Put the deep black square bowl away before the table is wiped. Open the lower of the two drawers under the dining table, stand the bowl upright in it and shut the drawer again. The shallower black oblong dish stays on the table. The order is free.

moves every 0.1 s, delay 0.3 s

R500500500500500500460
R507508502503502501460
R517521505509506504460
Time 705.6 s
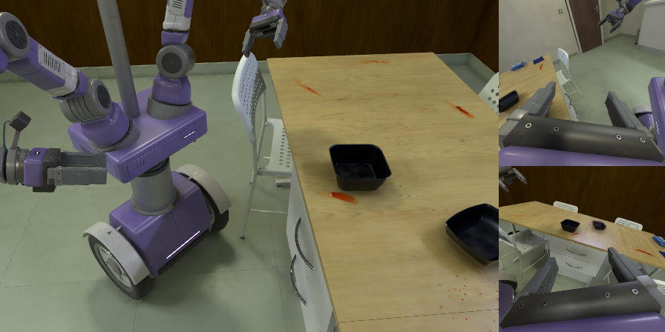C541 R431628395593526525533463413094e369586450 L509620514478532408416541535094e455574584

R525530507512509505500
R527533507513511506500
R527535507514511507460
R527535507514510506460
R527535508514510506471
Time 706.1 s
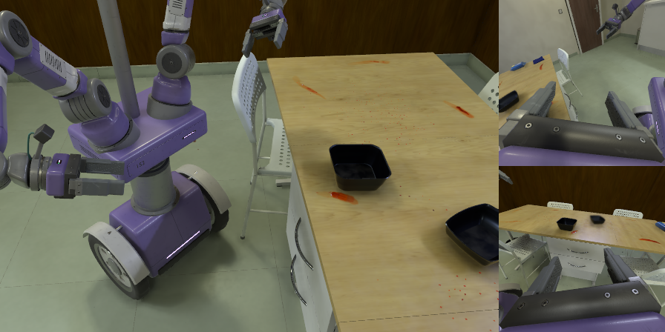C541 R440639398594528518524480405066e370585451 L509620514478532408416541535094e455574584

R527534508514511506500
R527534508514511506500
R527535508513510507500
R527535508513510507500
R526534508514510506500
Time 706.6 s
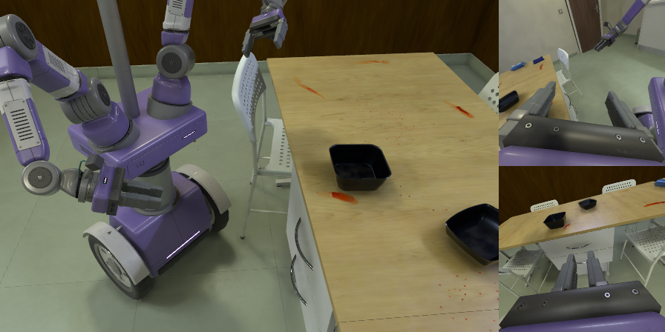C541 R456659402593535508505509401022e375588447 L509620515478532408416542535094e455574584

R526534508514510506500
R527534508514511506500
R526535508513511506500
R526535508513510506500
R527534508514510506500
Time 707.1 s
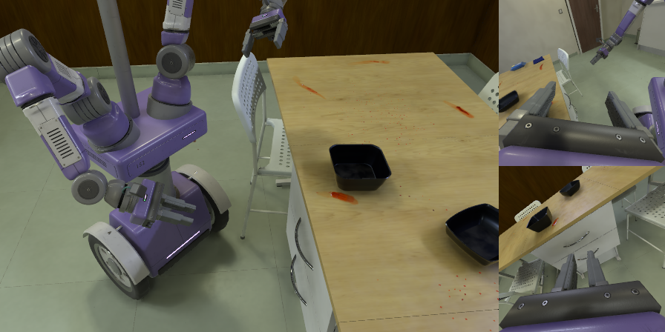C541 R471678407589545501483534408022e384594439 L509620514478532408416542535094e455574584

R526534508514511506500
R526534509514511506500
R526534509513510506500
R526535509513510506500
R526535508514511506500
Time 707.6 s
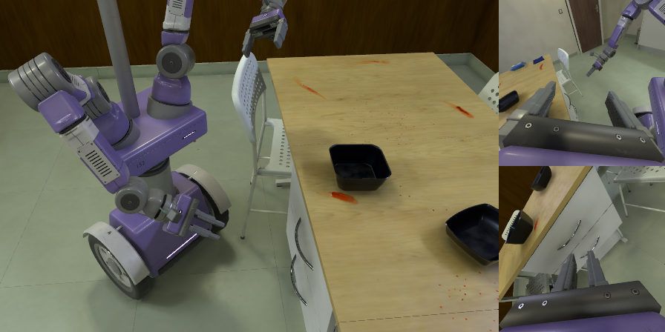C541 R484696411584555497463552423022e394602433 L509620515478532408416542535094e455574584

R526535508514511506500
R525535508514510506500
R525535508513510506500
R525535507513511506500
R526535508514510506500
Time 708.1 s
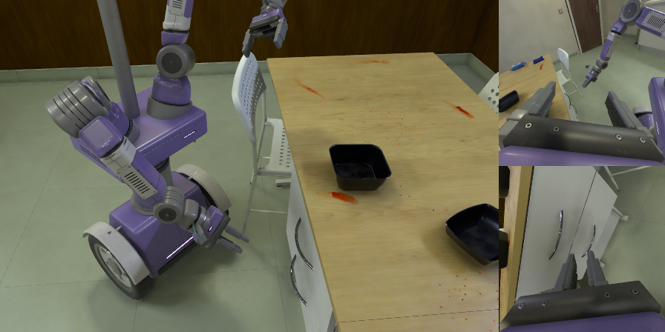C541 R500717416575566498442565451022e412619428 L509620515478532408416541535094e455574584

R525536507514510506500
R523536505513511506500
R524536506513511506500
R525537506510508504500
R526539504505504502500
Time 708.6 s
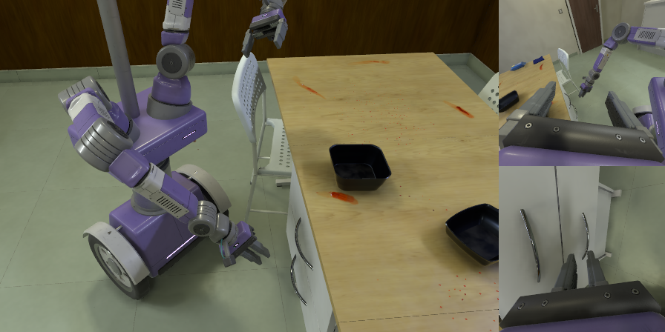C541 R512735420568573502429567479022e420636426 L509620514478532408416542535094e455574584

R524535504
R519529502
R512518500
R505508500
hold
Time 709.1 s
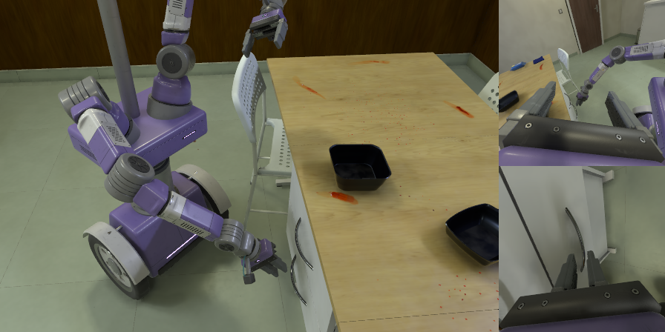C541 R527757423564577505423564494022e428670432 L509620514478532408416541535094e455574584

R500499500500500500500
hold
hold
R505505500
R511512500
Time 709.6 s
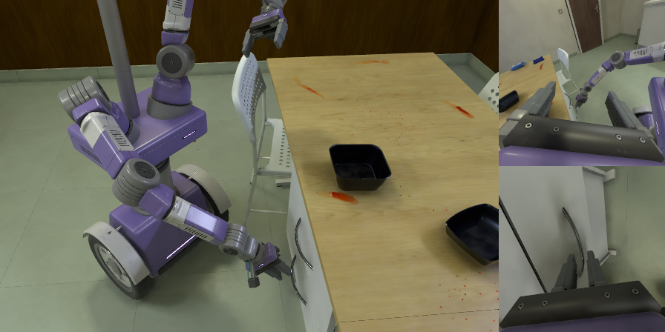C541 R528759423564577505423564494022e429672433 L509620514478532408416542535094e455574584

R513516501
R513516501
R512513500
R509511500
R504508501
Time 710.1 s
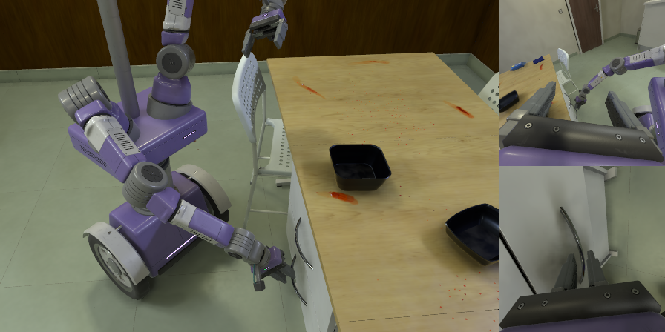C541 R532764423564577505423564494022e432679439 L509620514478532408416541535094e455574584

R501504501
hold
R501500499500500500478
hold
hold
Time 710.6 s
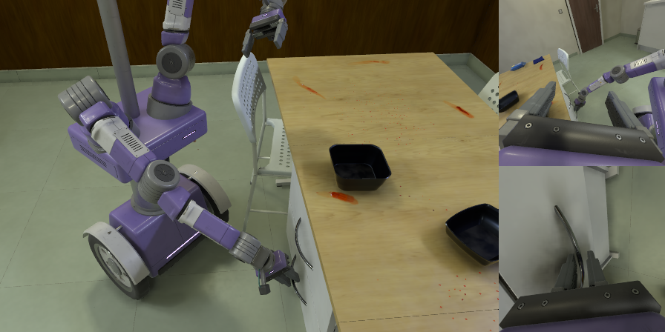C541 R535768424564577505423564494022e438687449 L509620514478532408416542535094e455574584

R500499500
hold
hold
R498501500500500500500 L500500500500500500460
R494502499 L505505494502498500460
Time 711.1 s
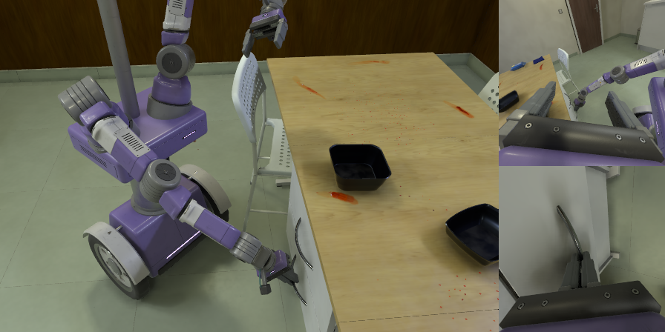C541 R536768423564577505424564494008e439687450 L510620514478532408416541535094e455574584

R487502499 L513513485505495500460
R475502498 L520520478507492500500
R463503497 L524525473509491500500
R452503496 L526526472510490500460
R444503496 L527526471510489500469
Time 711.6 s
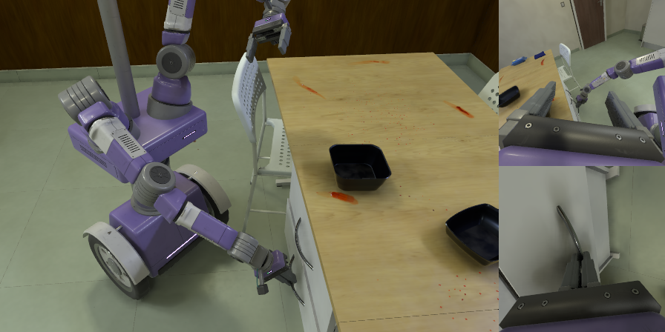C541 R533768423565576504424565494008e436686446 L514624510482537409414540533089e457575584

R441503496 L527526471510489500500
R441503496 L527527472510489500500
R441503496 L527527472510489500500
R441503496 L526526472509489500500
R441503496e462488485 L526526472509489500500
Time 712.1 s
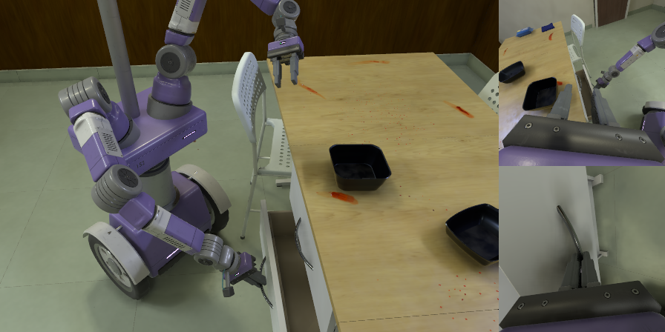C541 R508768421566575504425566494008e419672427 L528639494498553415409534523036e469577579

R442504496e458492487 L526526472510489500500
R443504496e458493490 L526526472510489500500
R444504496e454497492 L527526472510489500500
R449504496 L526525473510490500500
R455504497 L523523475509491500500
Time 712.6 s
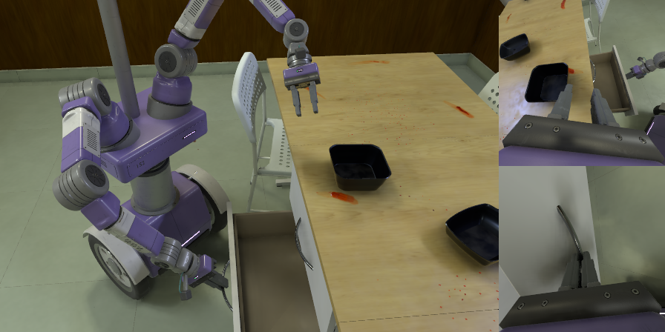C541 R477768419566575504425566494008e398660417 L544655477515569429405530509036e485583565

R464504497 L520519479506493500500
R472504498 L515516484503496500500
R481504499 L509510490
L504504496
R493504500
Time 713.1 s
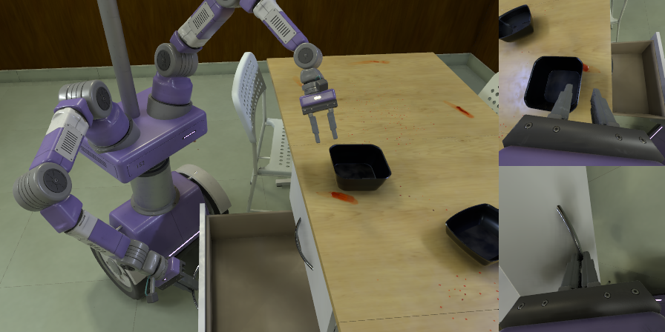C541 R458768418565575505425566494008e381660416 L555666466523577441404528500036e491590548

hold
hold
L501508497
L504521492
L507529489
L507531488
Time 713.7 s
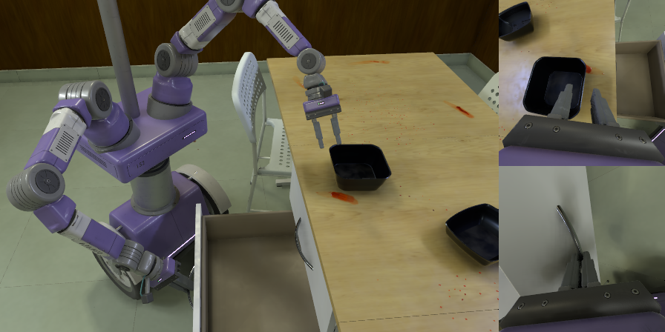C541 R456768417565575505425566494008e377661416 L557668464523577441404529499036e493593544

L505527489
L504520492
L502511496
L501504498
hold
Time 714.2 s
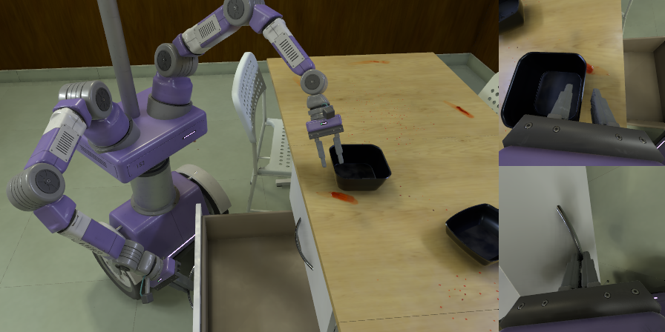C541 R456768417565575505425566494008e377660416 L560682458523578441404528500036e498601538

L500500500500500500464
hold
hold
hold
hold
hold
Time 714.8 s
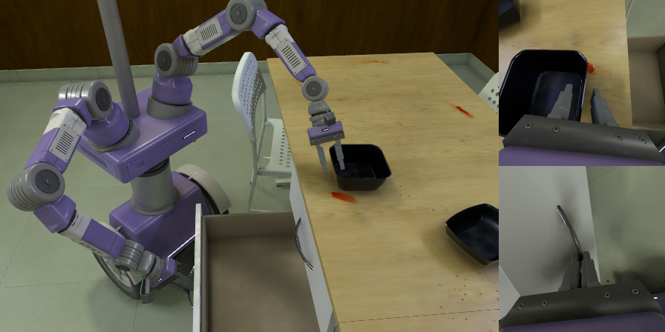C541 R456768417565575505425566494008e377661416 L561685457523577441404529500036e500603537

hold
L499495500
L499487500
L498477498
L495472496
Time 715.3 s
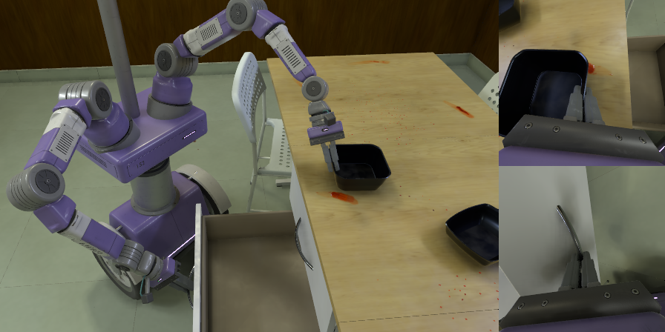C541 R456768417565575505425566494008e377661416 L561685458523578441404528500007e500602537

L491473495
L488477494
L490485495
hold
L499499499
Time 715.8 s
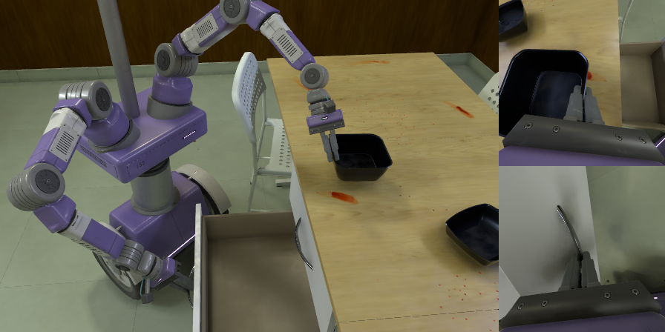C541 R456768417565575505425566494008e377661416 L558673456523578441404528499007e495597537

hold
L500499499500500499500
hold
L497500498
L487500490500502500500
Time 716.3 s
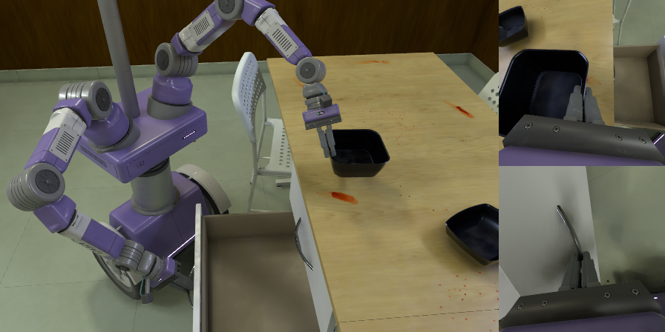C541 R456768417565575505425566494008e377661416 L556670455523578441404528500007e492595537

L477499481500505500500
L467500474500507500500
L462500470500508500500
L459500467500508500500
L458501467500509500500e491501485
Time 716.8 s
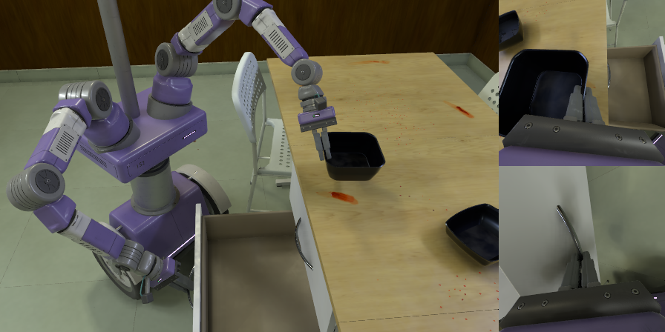C541 R456768417565575505425566494008e377660416 L549670449520578440404528504007e490594534

L458503467500509500500e492502485
L459505467500508500500e492504482
L459508467500508500500
L460512468500509500500
L460517469499509500500
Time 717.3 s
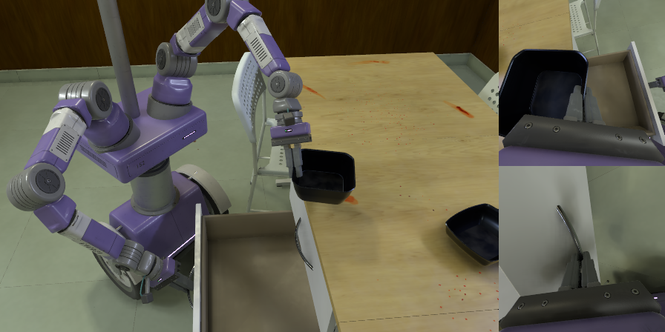C541 R456768417565575505425566494008e377660416 L528671433511578438406528518007e485594527

L462522470499508500500
L466527472500507500500
L469532475500506500500
L474538479499504500500
L479543482
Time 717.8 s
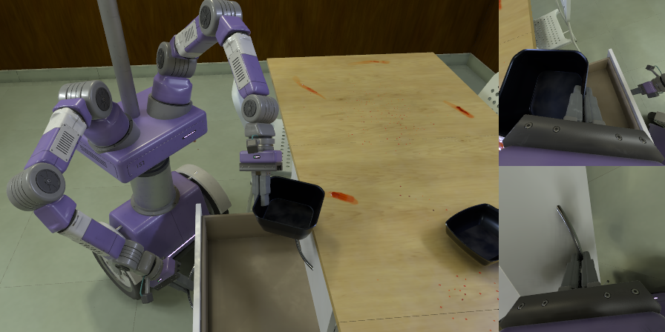C541 R456768417565575505425566494008e377660416 L504680414499578437410527535007e481602512

L484547487
L488549490
R494504500 L494551494
L498551497
L500551499
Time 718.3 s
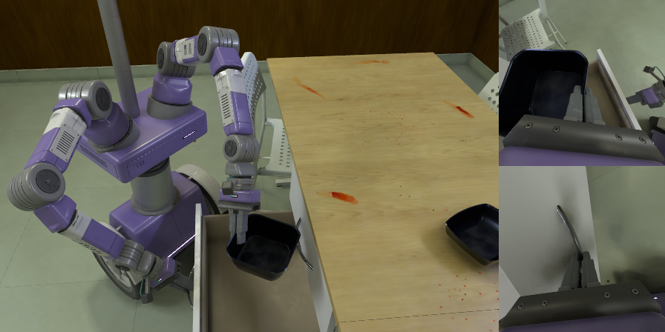C541 R456768417565575505425566494008e377660416 L492704404496578437412527539007e480618500

L501551500
L501551500
L501551500
L500551500
L500550500
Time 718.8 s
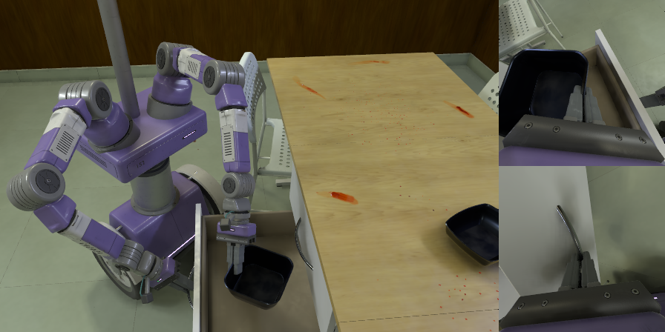C541 R456767417565575505425566494008e377660416 L491730403496578437412527539007e484636496

L501546501
L501541501
L500533500
L500527499
L501520499
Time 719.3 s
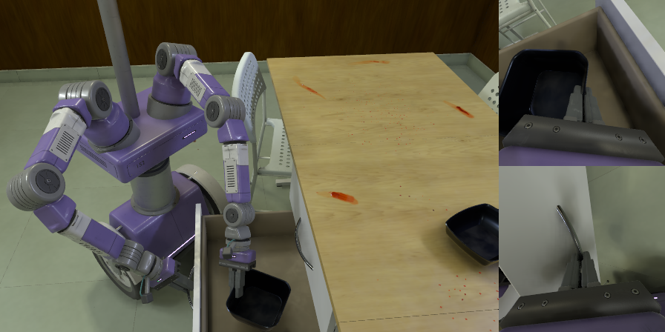C541 R456767417565575505425566494008e377660416 L491757403496578437412527539007e483662495

L500513500
L500506500
hold
hold
L500500500500500500500
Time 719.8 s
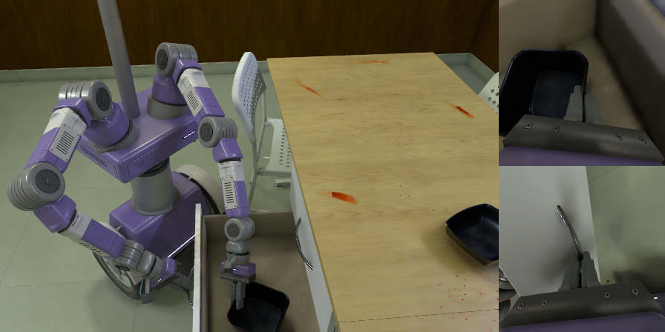C541 R456767417565575505425566494008e377660416 L491771403496577437412527539007e477679496

hold
hold
hold
L500500499500500500523
hold
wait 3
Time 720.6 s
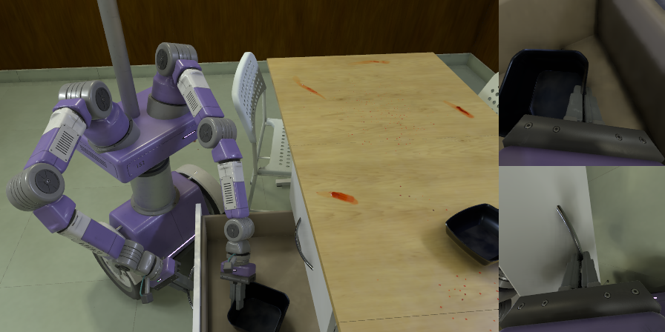C541 R456767417565576505425566494008e376661416 L492771403496578437412527539007e476679496

hold
L500499500
L500487500
L500472501
L501459504
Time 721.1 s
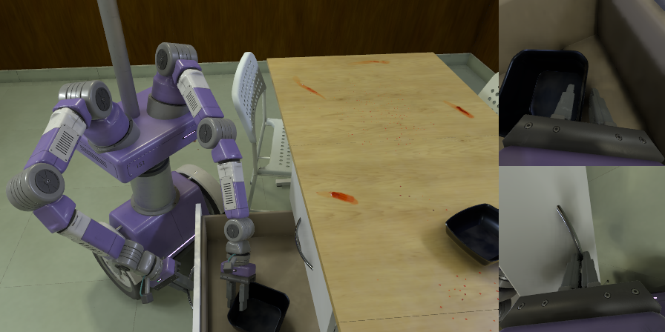C541 R456767417565576505425566494008e376661416 L491771402496578437412528539030e476680496

L502452508501500500540
L504449512501500500540
L504452515500500500540
Re494503501 L503469510500500501540
Re490506502 L501489503501500501540
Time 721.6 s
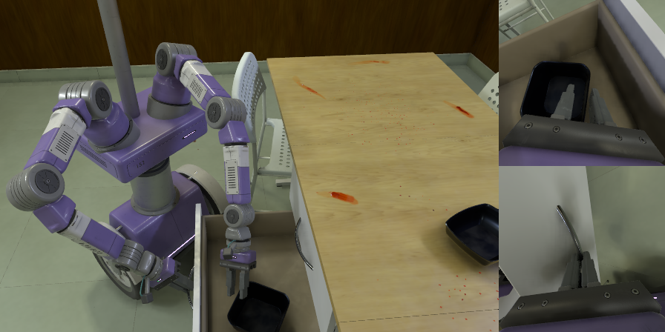C541 R456767417565575505425566494008e376661416 L492752405497578437412528539030e487651496

L500500500501501500537
R495504500e495503501 L500500500
R506504501e509501499 L503485508500500500500
R520503502 L506464517500499500500
R539503503 L509456524
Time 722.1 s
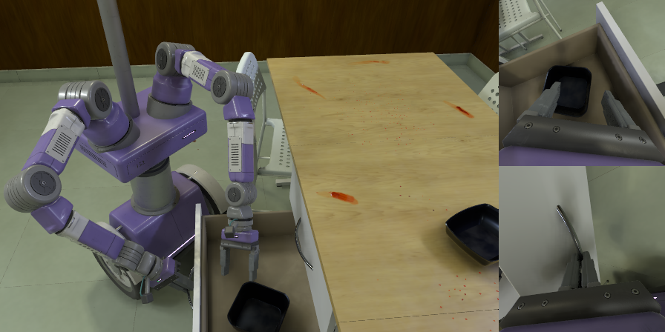C541 R456767417565576505425565494008e374662417 L493741409496578437412527539085e489642498

R550503504 L510458529500499500500
R552503504 L511460532
R552502504 L512462535501499501500
R552502504 L512464536501498501500
R553502504 L512465537
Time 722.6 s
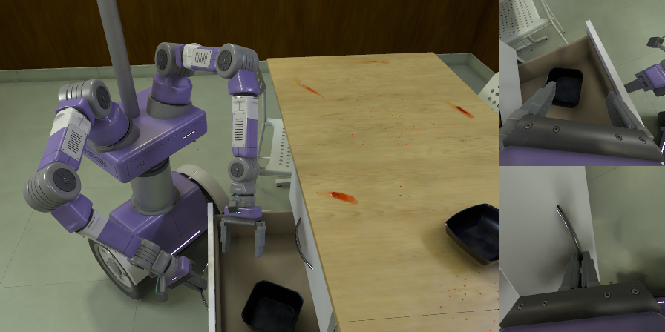C541 R471768419564577505424564494008e394661417 L497721421498577437412528537094e495620512

R552502504 L513465538500499500500
R552501504 L514465538500499500500
R552501504 L513466537
R552501504 L512466537501499501500
R550500503 L512469534
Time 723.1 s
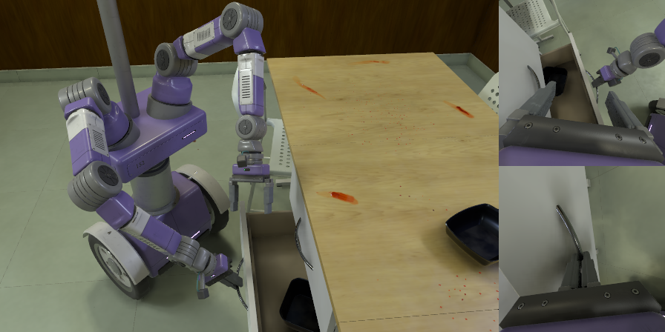C541 R496768421564577505423564494008e411665422 L503703439499578437411528535094e496604528

R547500503 L510474528500499500500
R541500502 L506485517
R535500502 L503495506
R528500501 L501500500
R522500501
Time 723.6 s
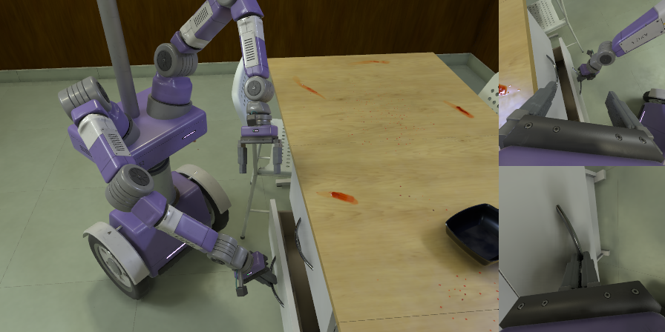C541 R522768423563577506423563494008e426677433 L509685458501578437410528534094e492590549

R517499500
R513500500
R511500500
R508500500
R507499500e511503518
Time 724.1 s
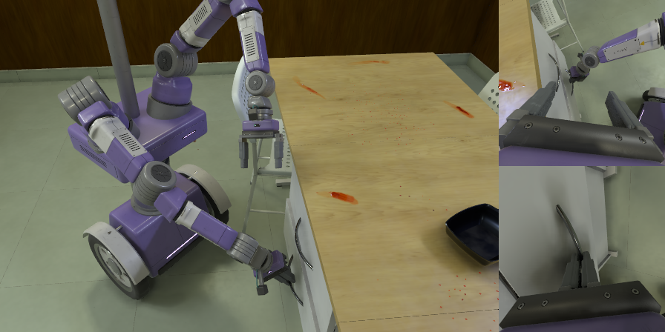C541 R534768424563577506423564494008e437686447 L509684459500578437410528533094e491589550

R506499500e509503516
Re506502511
hold
hold
hold
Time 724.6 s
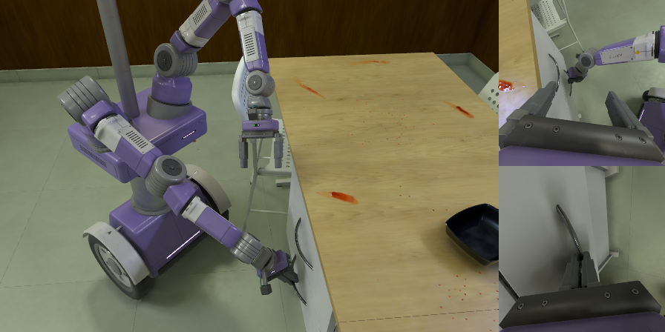C541 R536768424563578506423563494008e443688456 L509684459501578437410528533094e491589550

hold
L502501499
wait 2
R505499499e492498488
R501499499499501498514e484495475 L501501500
R500500499e488496483
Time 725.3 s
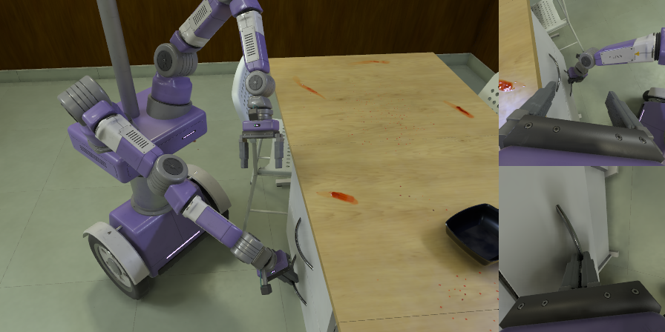C541 R536768424563578506423563494008e443688457 L509684459501578437410528533094e491589550

Re495499495
hold
R500499500
R495491499
R488483498
